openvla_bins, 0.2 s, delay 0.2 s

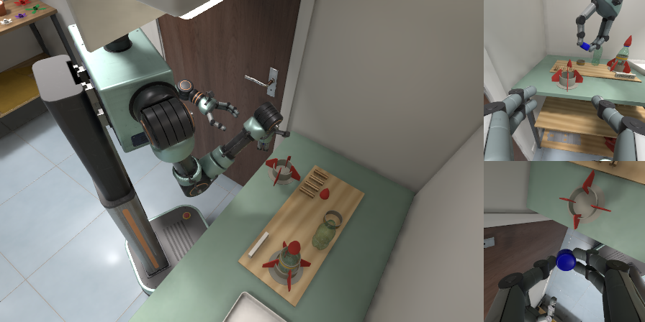R 88 -82 1147, 2 23 97, -20 95 -22, 22, tips 0 -19 145, 12 20 146, -12 20 146. L -54 -174 1279, 82 57 -5, -50 67 -54, 83, tips 0 51 146, 12 -50 146, -12 -50 147. Base. Camera 1060, 3 -62 -79

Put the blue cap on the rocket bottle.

128 128 128 128 128 128 16 128 128 128 128 128 128 128 128 128 128 128 128 128 128 128 169 128 128 128 128 128 128 128 128 128 125 130 122
